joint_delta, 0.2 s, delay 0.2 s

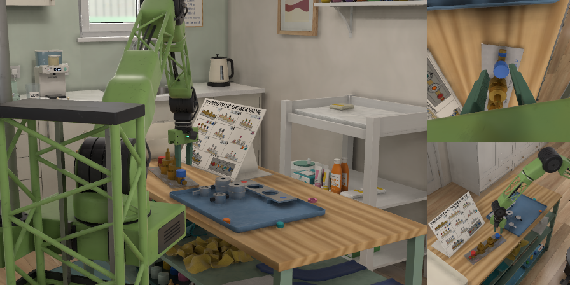R joints -13 54 88 0 38 130, 941 203 76, 0 0 -100, -89 45 0, 41. Torso joints 726. Base. Camera -1148 -697 628, 92 34 -20, 35 -94 0

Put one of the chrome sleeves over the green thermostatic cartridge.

R565461569500469515527 B500500500
